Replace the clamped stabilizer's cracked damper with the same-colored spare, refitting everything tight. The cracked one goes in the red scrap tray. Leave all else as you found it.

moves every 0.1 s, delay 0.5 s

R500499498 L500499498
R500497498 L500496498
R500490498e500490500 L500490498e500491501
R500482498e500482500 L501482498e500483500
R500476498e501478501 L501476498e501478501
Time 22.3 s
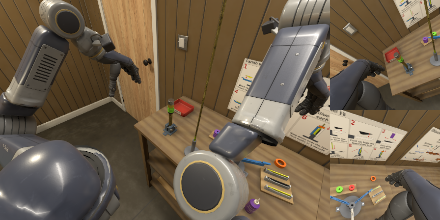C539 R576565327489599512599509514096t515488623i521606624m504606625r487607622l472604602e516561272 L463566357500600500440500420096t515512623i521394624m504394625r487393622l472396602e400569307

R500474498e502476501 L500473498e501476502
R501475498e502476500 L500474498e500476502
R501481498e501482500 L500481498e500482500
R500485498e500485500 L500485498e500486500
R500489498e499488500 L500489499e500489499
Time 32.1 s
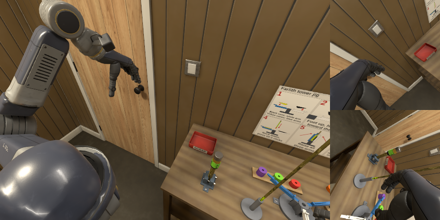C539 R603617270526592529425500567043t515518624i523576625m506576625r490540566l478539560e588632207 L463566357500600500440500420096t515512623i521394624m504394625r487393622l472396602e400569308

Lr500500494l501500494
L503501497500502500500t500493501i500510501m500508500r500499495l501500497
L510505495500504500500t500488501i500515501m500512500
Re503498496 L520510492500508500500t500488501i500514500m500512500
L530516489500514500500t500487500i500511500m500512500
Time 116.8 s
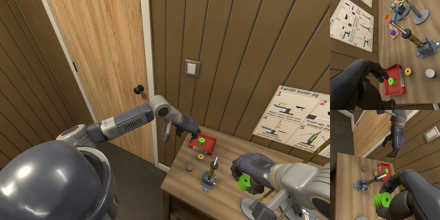C539 R555612299517598505464501593024t515525625i523563625m506565624r490543556l478541551e608605230 L521631358503595530400501506046t515484624i524423625m506423625r490460566l478461559e424600323

R497509524500510500500 L500500499
R499512513500506500500e494500506 L500499498
R500514504501503500500t502520495i499491497m500491497e499504499
R501510499t501517496i499492498m500493498
R501504498
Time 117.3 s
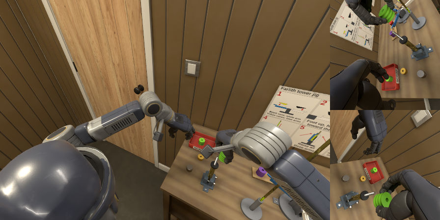C539 R549613323518598501496500600024t515525625i523563625m506565624r490543556l478541551e598598252 L514625352500597526400500501046t515484624i524423625m506423625r490460566l478461559e418597319

R501501498m500492497
hold
hold
hold
hold
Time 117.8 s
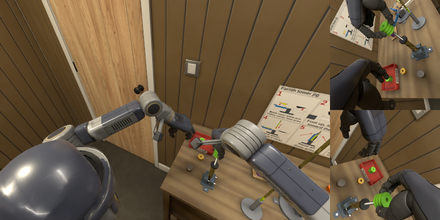C539 R548619328518598499504500600025t515525625i523563625m506565625r490543556l478541551e594598255 L514625352500597526400500502046t515484624i524423625m506423625r490460566l478461559e418597320

R501499497 L501499498
hold
L501499498
R500499498
L500499498
hold
R500500498
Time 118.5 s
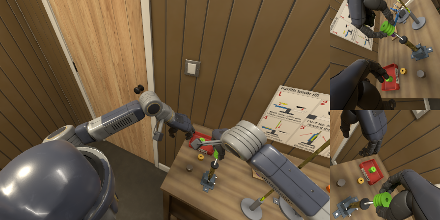C539 R548620328518598499503500600025t514524625i523563625m506565625r490543556l478541551e594598255 L514625352500597526400500502046t515484624i524423625m506423625r490460566l478461559e418597320

R500501498
R500503498
R500505498
R500505498
R501505499
R501505499
R500505498
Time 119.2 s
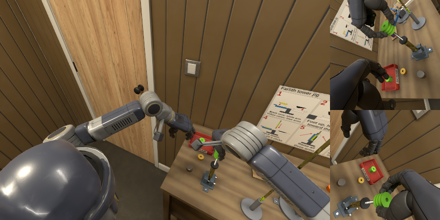C539 R548620327518598499504500600025t514524625i523563625m506565625r490543556l478541551e594599255 L514625352500597526400500502046t515484624i524423625m506423625r490460566l478461559e418597320

R500505498
R500505498
R500505498
R500504499
R500505499
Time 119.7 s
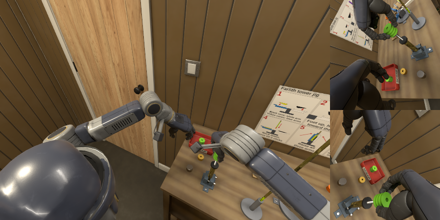C539 R548623327518598499503500600025t514524625i523563625m506565625r490543556l478541551e594601254 L514625352500597526400500502046t515484624i524423625m506423625r490460566l478461559e418597320

R500505498
R501505498
R500504498
R500505498
R500505499
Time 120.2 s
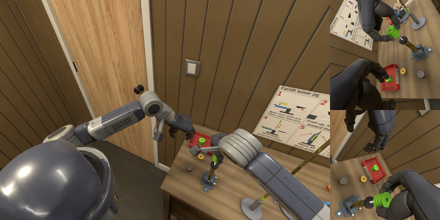C539 R548626327518598499503500600025t514524625i523563625m506565625r490543556l478541551e594602253 L514625352500597526400500502046t515484624i524423625m506423625r490460566l478461559e418597320

R500505499
R500505498
R500505498
R500504498
R500504499
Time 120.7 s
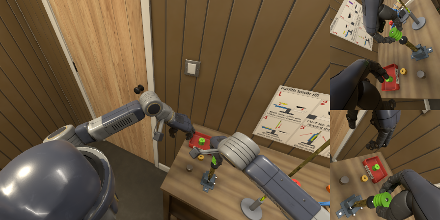C539 R548629327518598499504500600025t514524625i523563625m506565625r490543556l478541551e594604252 L514625352500597526400500502046t515484624i524423625m506423625r490460566l478461559e418597320

R500505499
R500505498
R500505498e502500498
R500504498
hold
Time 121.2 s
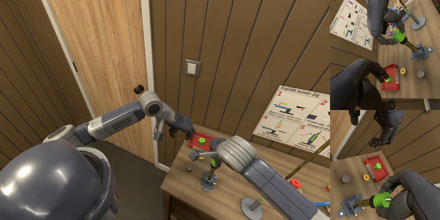C539 R548632327518598499504500600025t514524625i523563625m506565625r490543556l478541551e593606250 L514625352500597526400500502046t515484624i524423625m506423625r490460566l478461559e418597320

hold
R500500499t502515497i499493498m500492497 Lt500499500m500501500
Rt501507499i499497499m500497499
Rt500499500i500501500m500501500
Rt500499500i500502500m500502500
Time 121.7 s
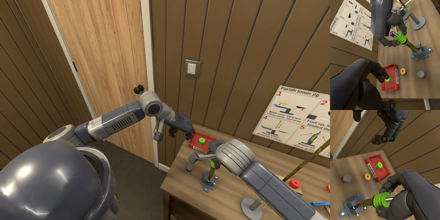C539 R548635327518598499503500600025t514524625i523563625m506565625r490543556l478541551e594606250 L514625352500597526400500502046t515484624i524423625m506423625r490460566l478461559e418597320

Rt500497500i500503500m500503500
Rt500497500i500504500m500504500
Rt501492499i500511500m500509500r500499502l500499501
Rt501495499i500510500r500500504l501498505
Rr500499505l500499504
Rr500499503l501498504
Rt500501500r501497504l501499504
R501493498r500498504l501499504 L503503499500501500500
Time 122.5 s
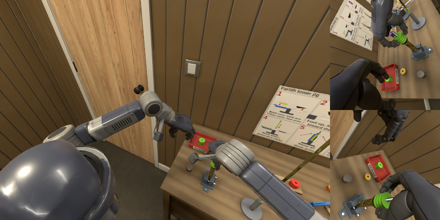C539 R548635327518598499503500600033t514521625i523567625m506569625r490543556l478541551e594607250 L514625352500597526400500502045t515483624i524423625m506423625r490460566l478461559e418597320

R501485498l500501503 L508509500501502499500
R500474498r500500502l500500501 L516518501501504499500
R500464497r500500502l500500501 L524527502501505500500
R502465488500496500500 L529533503502506500500e522511509
R506473473500490499500 L531536503502508500500e524512509
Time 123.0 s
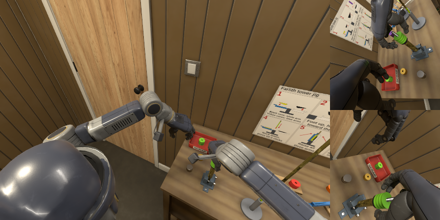C539 R548635327518598499504500600045t515517624i523576625m506576625r490540562l479539557e594607250 L514625352500597526400500502045t515483624i524423625m506423625r490460566l478461559e418597320

R509482460500485499500e522499476 L532537503502508500500e526513508
R510488453500483499500e524504467 L532537502502507499500e527513507
R511491450500482499500e522508461 L530535502502507499500
R511492450500481499500 L527533503502507499500
R515494453500481499500 L522526503501506499500
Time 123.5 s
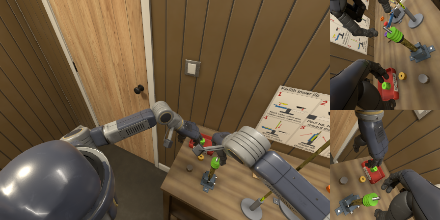C539 R549620324518598500499500600044t515517624i523576625m506576625r490540566l478539560e595601252 L526640354503596527401500511045t515483624i524423625m506423625r490460566l478461559e425603322

R520496455500482498500 L515517502501504499500
R527498456500483498500 L508508500
R533500458500484498500 L502502499
R538502462501484498500e493515437
R542504466501484498500
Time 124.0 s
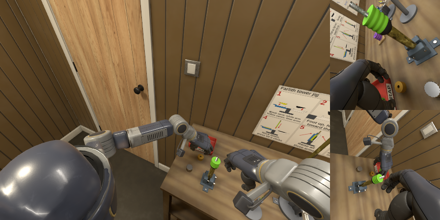C539 R555614299519598508466499594044t515517624i523576625m506576625r490540566l478539560e607603234 L542659357508595529403500525045t515483624i524423625m506423625r490460566l478461559e439609326

R545505471502486497500
R547505476503488496500
R548505483504492495500
R546505489505495494500
R537504494504497495500e495501488
